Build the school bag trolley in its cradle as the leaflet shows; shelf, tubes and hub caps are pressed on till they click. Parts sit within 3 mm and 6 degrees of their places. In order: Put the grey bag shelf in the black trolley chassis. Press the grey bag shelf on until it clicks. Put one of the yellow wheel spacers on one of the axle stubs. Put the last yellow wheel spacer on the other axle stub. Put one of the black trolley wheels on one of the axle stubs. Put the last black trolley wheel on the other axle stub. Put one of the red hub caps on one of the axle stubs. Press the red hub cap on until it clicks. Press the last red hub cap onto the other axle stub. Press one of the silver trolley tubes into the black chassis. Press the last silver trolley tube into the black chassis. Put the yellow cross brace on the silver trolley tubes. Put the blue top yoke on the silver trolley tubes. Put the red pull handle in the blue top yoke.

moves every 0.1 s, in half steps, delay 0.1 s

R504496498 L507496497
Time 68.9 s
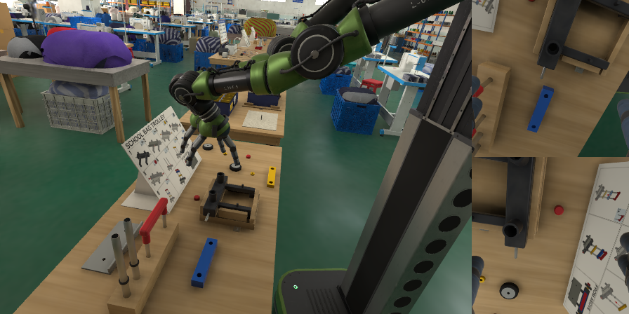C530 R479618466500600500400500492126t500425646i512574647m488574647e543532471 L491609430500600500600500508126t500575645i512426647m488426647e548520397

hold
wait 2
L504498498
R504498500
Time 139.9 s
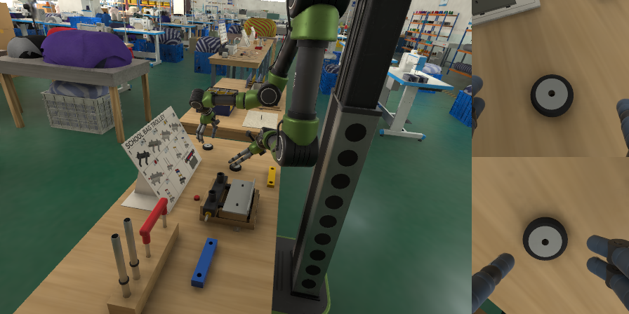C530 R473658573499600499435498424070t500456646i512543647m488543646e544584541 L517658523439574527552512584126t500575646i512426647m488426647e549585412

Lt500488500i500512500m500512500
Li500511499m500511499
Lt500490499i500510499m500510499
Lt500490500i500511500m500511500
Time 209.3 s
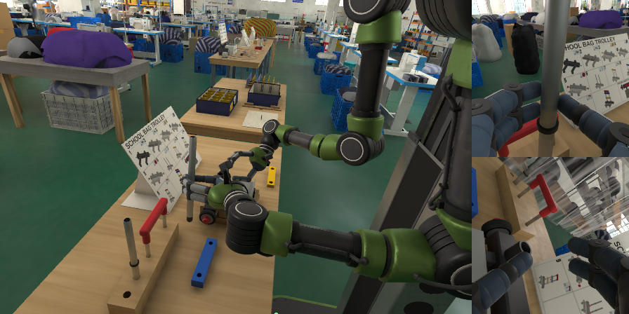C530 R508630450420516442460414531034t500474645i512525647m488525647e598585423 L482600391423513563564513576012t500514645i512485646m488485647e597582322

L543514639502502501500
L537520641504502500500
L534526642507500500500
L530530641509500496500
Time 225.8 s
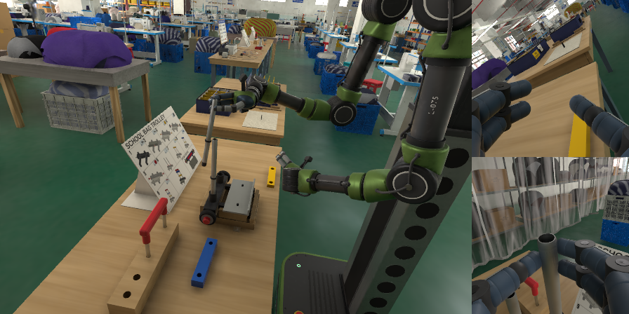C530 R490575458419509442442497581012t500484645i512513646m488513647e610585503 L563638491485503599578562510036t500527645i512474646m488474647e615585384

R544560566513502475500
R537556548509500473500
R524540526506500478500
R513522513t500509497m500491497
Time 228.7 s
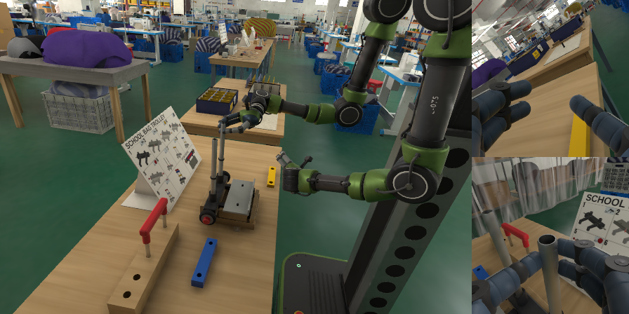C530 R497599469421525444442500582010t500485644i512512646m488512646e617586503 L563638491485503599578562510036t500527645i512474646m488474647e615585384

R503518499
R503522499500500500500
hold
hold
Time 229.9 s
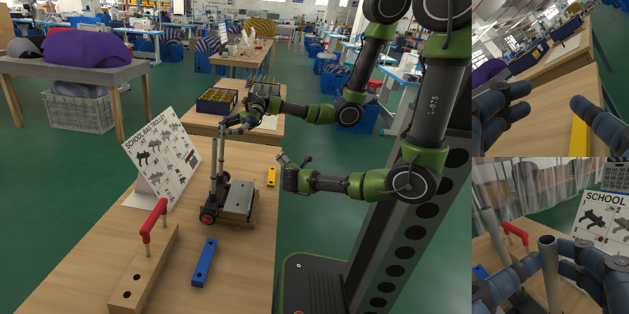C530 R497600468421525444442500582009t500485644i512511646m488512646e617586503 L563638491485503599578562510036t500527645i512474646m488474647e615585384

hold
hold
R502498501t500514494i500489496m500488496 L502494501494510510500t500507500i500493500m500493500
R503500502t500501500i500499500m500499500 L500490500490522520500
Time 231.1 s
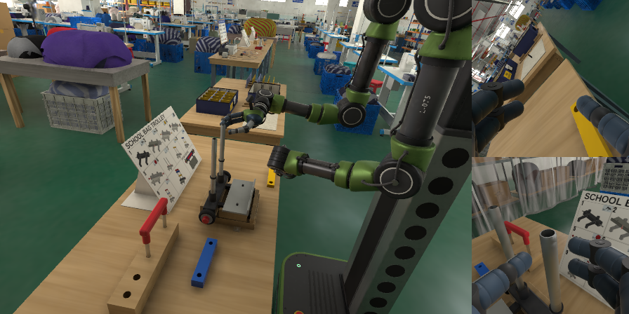C530 R501599472421524444442499582035t500473645i512526646m488525646e620586503 L563636492515520597551582475050t500534645i512467646m488467647e610586389

R554482551496512500500 L496502507482536534500
R554482562491516499500 L496504507482536534500
R549484574491518499500 L495506509482534534500
R545486580491520499500 L495506509481534533500
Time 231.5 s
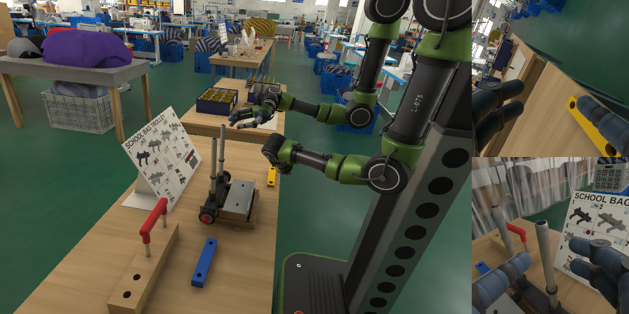C530 R509596480417523449448502585036t500473645i512526647m488526646e628586501 L562636493528533590530586459050t500534645i512467646m488467647e605586393

R540490585493518500500 L494508510481534533500
R537492587493518500500 L494510510481534533500
R534494588493518500500 L494512510480534534500
R532494587493518500500 L494512510480534534500
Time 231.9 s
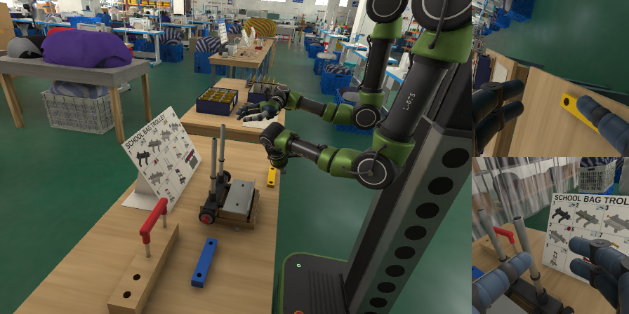C530 R515595493413521456456506590036t500473645i512526647m488526646e634586498 L561638494537548580506584447050t500534645i512467646m488467647e600586397

R532496587495518501500 L494514510482534534500
R531496588495516501500 L493514512482534534500
R531496588495516501500 L495516513481534533500
R531498588495516501500 L494516515480534534500
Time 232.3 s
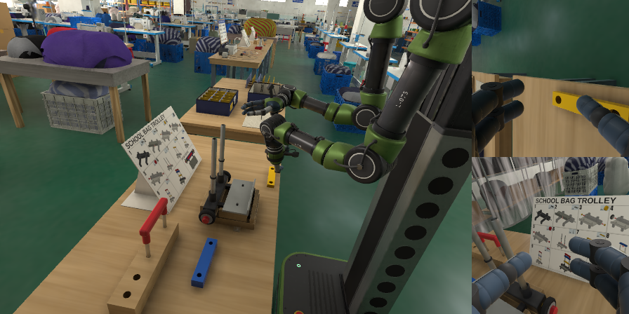C530 R520594508409520463464509593036t500473645i512526647m488526646e635586495 L560641496540562567480577440050t500534645i512467646m488467647e597586402

R533498589493516503500 L494516515480534534500
R534498588493516503500 L494518515482534534500
R535496582493514503500 L495518516482534534500
R533496573496514502500 L494518518481534533500
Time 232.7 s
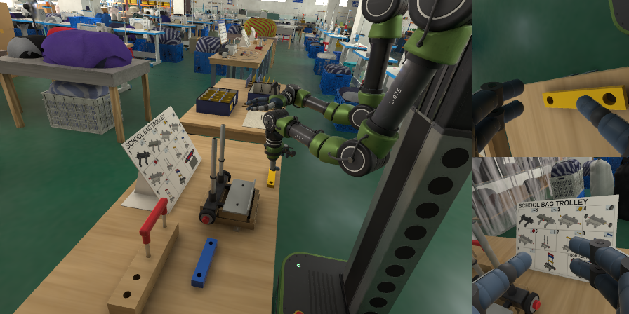C530 R525594522406517470472512595036t500473645i512526647m488526646e633586494 L559644498539576552456565438050t500534645i512467646m488467647e594585408

R530496562496512502500 L494518518480534534500
R526498550496510502500 L495520520481534533500
R519498535 L496520519481534533500
R510498518499504502500 L497520521482534534500
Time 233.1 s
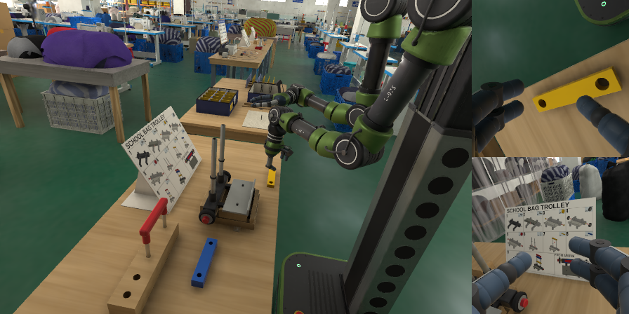C530 R529594532404515476478514596036t500473645i512526647m488526646e630586494 L557648501533587536434549442050t500534645i512467646m488467647e592584414

L498520520481534535500
L497522521481534535500
L497522521481534533500
L497522524481534533500
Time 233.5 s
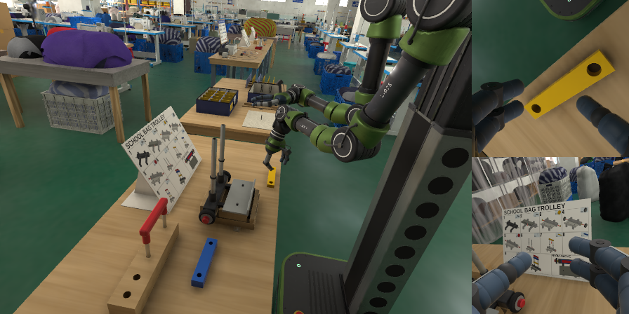C530 R530594534404515477479514597036t500473645i512526647m488526646e630586494 L556652504521595522417529452050t500534645i512467646m488467647e592582420

L499522525481534533500
L499522525481534533500
L502522524481534533500
R502498497 L502520524483532532500
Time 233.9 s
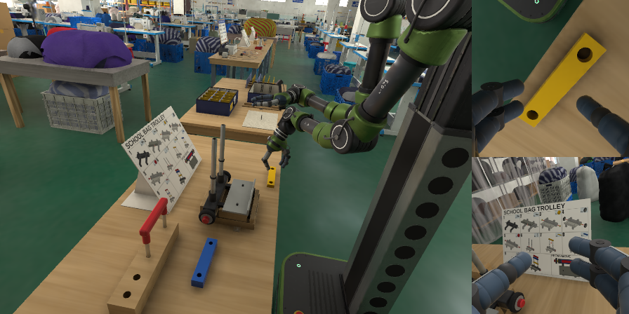C530 R530594534404515477479514597036t500473645i512526647m488526646e630586494 L556656507507599508406510467050t500534645i512467646m488467647e593580427

L501514517487524525500
L501508510
L501502503
hold
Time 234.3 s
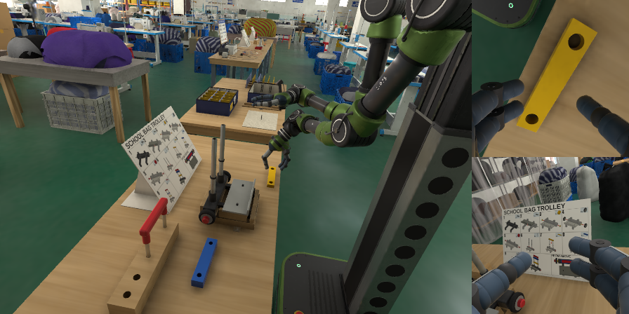C530 R530594534404515477479514597036t500473645i512526647m488526646e630586494 L555658510495600501402495478050t500534645i512467646m488467647e594577433

L502500497500500500500
hold
hold
L501498498
R502498497
hold
R503498495
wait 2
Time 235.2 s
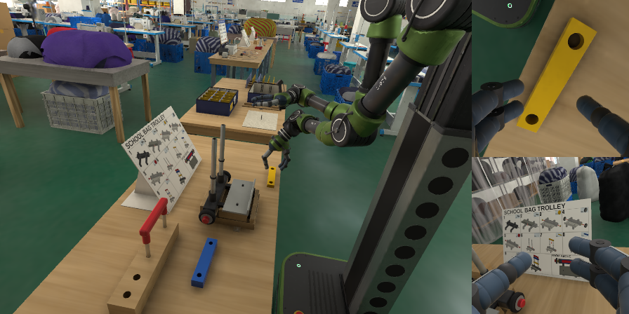C530 R530594534404515477479514597036t500473645i512526647m488526646e630586494 L555658510495600501402495479050t500534645i512467646m488467647e594577433

hold
L501518498
L498538499
L497552498
L497554498
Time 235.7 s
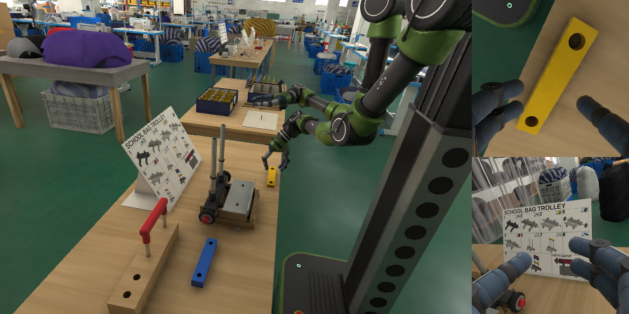C530 R530594534404515477479514597036t500473645i512526647m488526646e630586493 L555660510495600501402495479050t500534645i512467646m488467647e594577434

L498548499
L499540497
L500524500
L501512498
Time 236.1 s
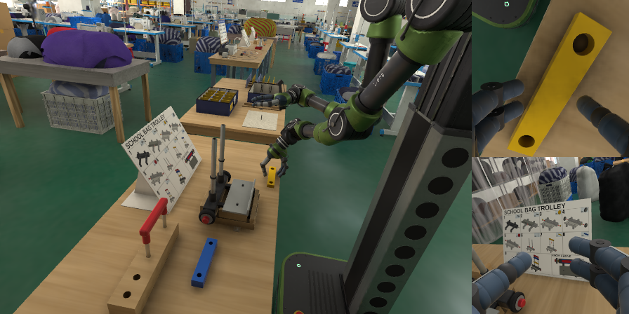C530 R530594534404515477479514597036t500473645i512526647m488526646e630586493 L554668510495600501402495479050t500534645i512467646m488467647e593574439

L501504498
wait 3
Lt500495500i500504500m500505500
hold
hold
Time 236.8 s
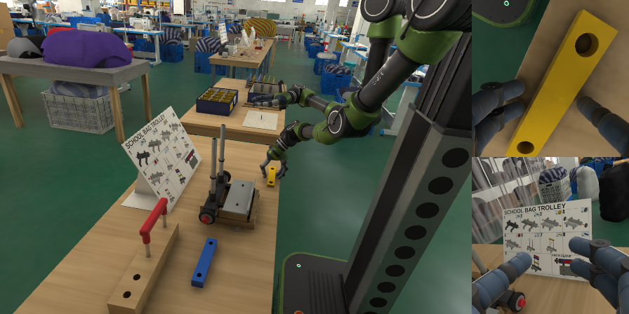C530 R530594534404515477479514597036t500473645i512526647m488526646e630586493 L554670510495600501402496479049t500534645i512467646m488467647e592574440

Lt500495500i500505500m500505500
Lt500495500m500505500
Lt500495500i500504500m500505500
Lt500501500i500504500m500501500
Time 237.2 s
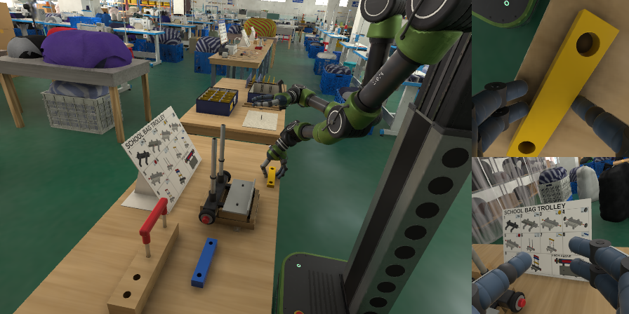C530 R530594534404515477479514597036t500473645i512526647m488526646e630586494 L555670510495600501402496479039t500528645i512471646m488472647e592574440

Li500504500
Li500504501
Li500504500
Li500504500
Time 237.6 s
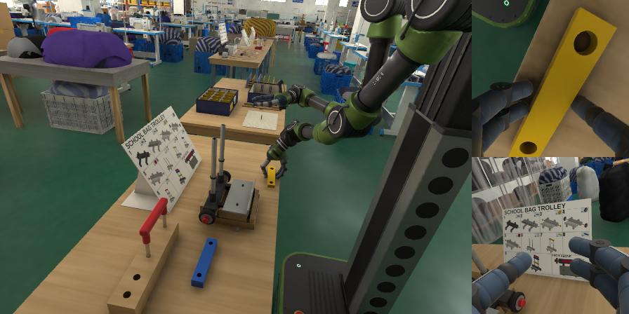C530 R530594534404515477479514597036t500473645i512526647m488526646e630586493 L554670510495600501402496479037t500528645i512476647m488472647e592574440

Li500505500m500500499
Li500505500m500500499
Li500505500m500500501
Li500505500m500499500
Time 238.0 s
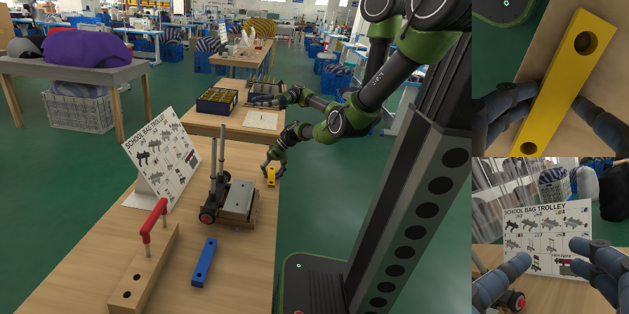C530 R530594534404515477479514597036t500473645i512526647m488526646e630586493 L554670510495600501402496479035t500529645i512480646m488472646e592574440

hold
Lt500499500i500501500m500501500
Lt500494499i500503499m500504500
Lt500490498i500506498m500508499
Lt500487496i500509497m500509498
L501492498t500489497
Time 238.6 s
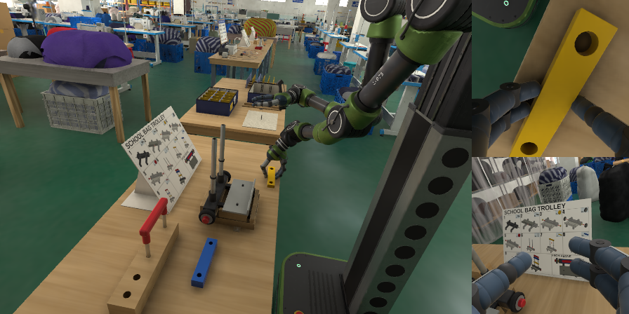C530 R530594534404515477479514597036t500473645i512526647m488526646e630586493 L554670510495600501402495479031t500527645i512483646m488474646e592574440

L501480498t500489497i500511497m500509498
L499462497
L495440492i500511496
L490418482502502501500
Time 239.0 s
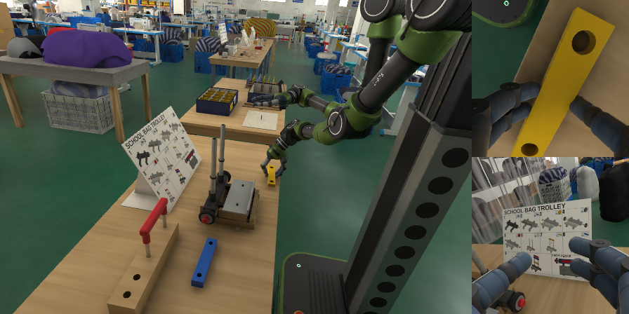C530 R530594534404515477479514597036t500473645i512526647m488526646e630586493 L554668510495600501402495479030t500526645i512483647m488475646e593575438

L480398474
L470384464502502501500
L463372457502502501500
L457368451502504501500
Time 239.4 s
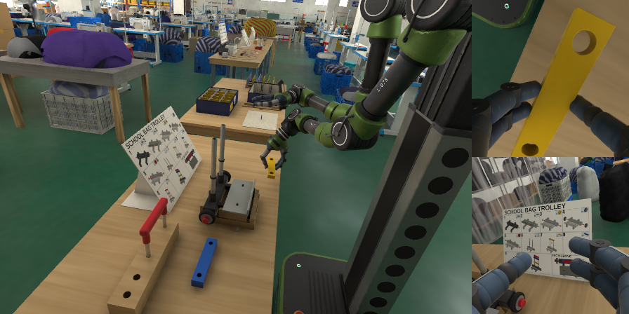C530 R530594534404515477479514597036t500473645i512526647m488526646e630586493 L552654507495600502402495479029t500526645i512483646m488475646e594579429

L453366446
L449368444500504500500
L445370439
L442374437500502500500
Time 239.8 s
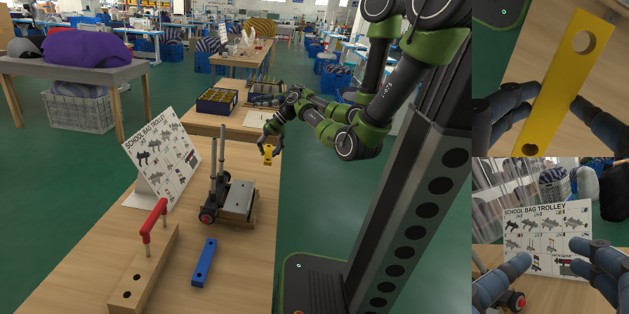C530 R530594534404515477479514597036t500473645i512526647m488526646e630586494 L545633500495600503402495481029t500526645i512483646m488475646e594582420

L438378435500502500500
L435382433500504500500
L431384429
L427388426500504500500
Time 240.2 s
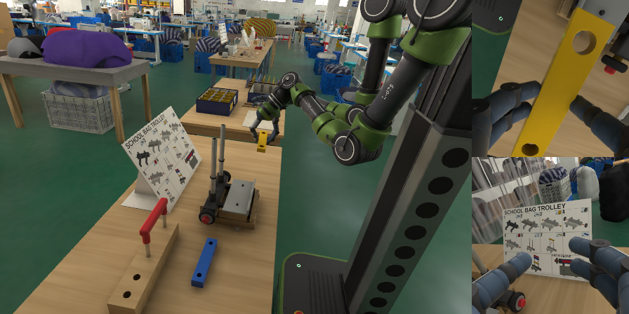C530 R530594534404515477479514597036t500473645i512526647m488526646e630586494 L535614490495600503402496483029t500526645i512483646m488475646e592583417

L424392424
L422398421
L416404418500502500500
L414412414498502499500
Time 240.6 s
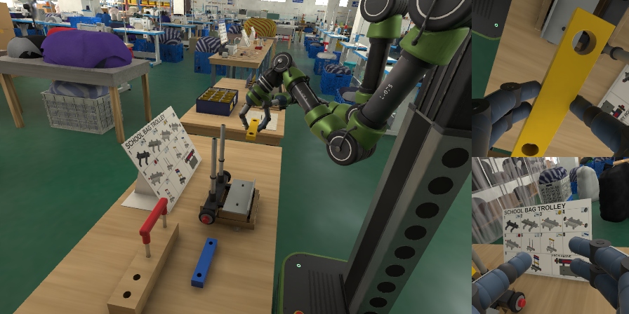C530 R530594534404515477479514597036t500473645i512526647m488526646e630586494 L523597479495600504401496484029t500526645i512483646m488475646e587582417

L409420411498504499500
L405434409497504498500
L400450406497504498500
L408478412495502497500
